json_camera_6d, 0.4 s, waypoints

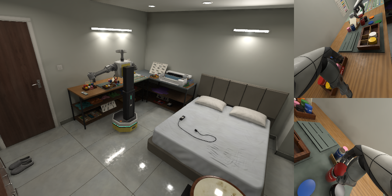R -726 -451 3298, -6 90 43, -94 -19 27, 43, tips 14 20 134, 26 79 136, 7 80 135, -11 47 60. L -1048 -299 2803, -5 90 43, 9 43 -90, 104, tips 9 10 133, 25 -112 135, 6 -113 135, -11 -113 131. Base. Camera 1179, 5 -90 -43
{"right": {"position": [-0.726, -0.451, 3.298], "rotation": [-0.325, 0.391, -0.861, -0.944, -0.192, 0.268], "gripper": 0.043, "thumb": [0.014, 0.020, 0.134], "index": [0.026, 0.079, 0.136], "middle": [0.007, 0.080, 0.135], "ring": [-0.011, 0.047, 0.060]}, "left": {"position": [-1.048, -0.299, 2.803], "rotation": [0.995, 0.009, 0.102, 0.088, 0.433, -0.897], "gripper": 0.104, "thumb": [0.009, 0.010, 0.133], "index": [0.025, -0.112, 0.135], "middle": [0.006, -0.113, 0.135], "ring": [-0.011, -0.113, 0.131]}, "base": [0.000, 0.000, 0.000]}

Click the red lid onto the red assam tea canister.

{"right": {"position": [-0.728, -0.437, 3.304], "rotation": [-0.331, 0.412, -0.849, -0.942, -0.194, 0.273], "gripper": 0.028, "thumb": [0.016, 0.042, 0.129], "index": [0.025, 0.067, 0.133], "middle": [0.007, 0.069, 0.132], "ring": [-0.012, 0.047, 0.060]}, "left": {"position": [-1.048, -0.299, 2.803], "rotation": [0.995, 0.009, 0.102, 0.088, 0.434, -0.897], "gripper": 0.104, "thumb": [0.009, 0.010, 0.133], "index": [0.025, -0.112, 0.135], "middle": [0.007, -0.113, 0.135], "ring": [-0.011, -0.113, 0.131]}, "base": [0.000, 0.000, 0.000]}
